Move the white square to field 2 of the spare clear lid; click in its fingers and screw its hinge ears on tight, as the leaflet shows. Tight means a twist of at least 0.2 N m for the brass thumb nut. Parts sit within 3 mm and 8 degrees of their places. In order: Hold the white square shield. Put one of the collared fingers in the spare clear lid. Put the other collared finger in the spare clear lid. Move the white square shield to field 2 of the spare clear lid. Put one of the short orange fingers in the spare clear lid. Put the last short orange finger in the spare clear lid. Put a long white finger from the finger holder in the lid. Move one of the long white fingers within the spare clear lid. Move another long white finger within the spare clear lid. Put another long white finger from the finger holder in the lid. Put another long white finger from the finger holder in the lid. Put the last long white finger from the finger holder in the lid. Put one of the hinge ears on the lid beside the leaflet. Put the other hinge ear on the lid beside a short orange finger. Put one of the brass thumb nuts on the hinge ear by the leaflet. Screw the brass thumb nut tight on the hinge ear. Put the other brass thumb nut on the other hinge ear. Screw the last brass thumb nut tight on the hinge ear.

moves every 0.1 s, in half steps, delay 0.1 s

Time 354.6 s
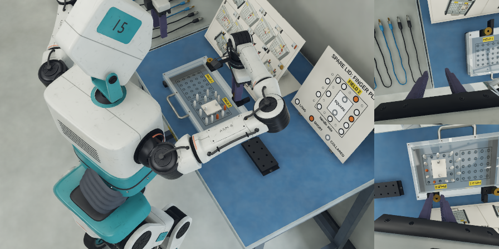C555 R530834515500600500498500600022e546759441 L461822587500600500546500411056e389772576

R498498499500610500500e492478500
R498498499500602500500
R498498500500564500500
R498498500500524500500
hold
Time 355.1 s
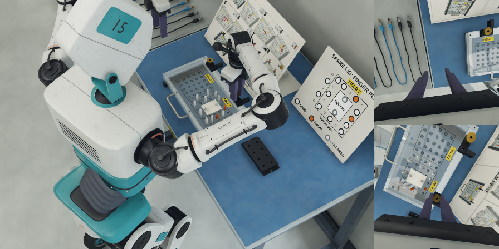C555 R530834514500600500571500570022e544756441 L461822587500600500546500411056e389772576

hold
R500498500500498500514
R500498500500498500511
R498498500500500500500
hold
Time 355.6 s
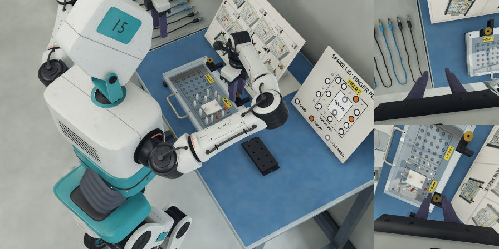C555 R530833515500600500571500570035e544756441 L461822587500600500546500411056e389772576

R500500500500492500500
R502502500500454500500
R502502500500412500500
R500500500500394500500
R500500500500390500500
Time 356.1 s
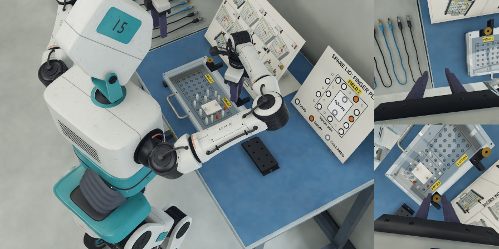C555 R530833514500600500524500597033e546759441 L461822587500600500546500411056e389772576

R500500500500390500500e502508501
R502500500500390500500
R500498500500388500500
R500500500500390500500
R500502500500390500500
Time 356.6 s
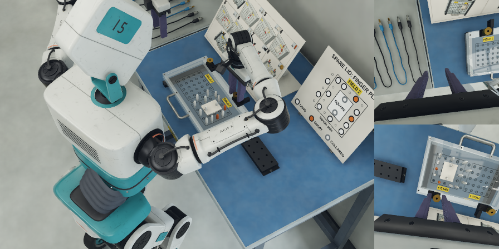C555 R530833514500600500421500562033e547762441 L461822587500600500546500411056e389772576

R500502500500390500500
R500500500500390500500
R500500500500390500500e502506500
R500500500500390500500
R500500500500388500500
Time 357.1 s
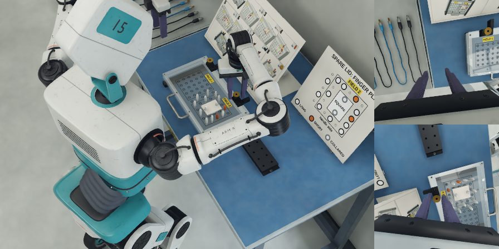C555 R530833514500600500407500463033e548766442 L461822587500600500546500411056e389772576

R500500500500388500500
R500500500500390500500
R500500500500390500500e502508500
R500500500500390500500
R500500500500390500500
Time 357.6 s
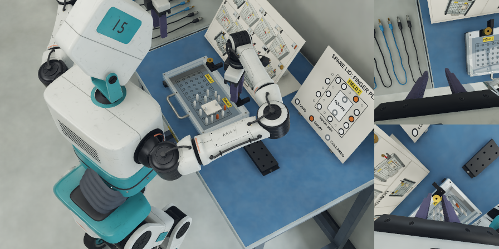C555 R530833515500600501476501403033e548769441 L461822587500600500546500411056e389772576

R500500500498390500500
R500500500498390500500e500506502
R500500500500390500500
R500500500500390500500
R500500500500390500500
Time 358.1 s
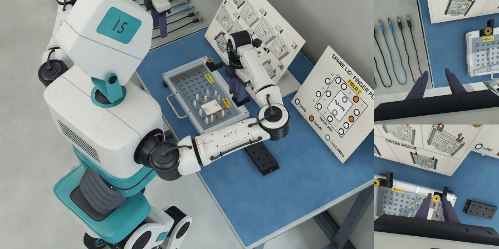C555 R530833514500600500572500430033e549772442 L461822587500600500546500411056e389772576

R500500500500390500500e500502500
R500500500500396500500
R500500500500436500500
R500500500500478500500
hold
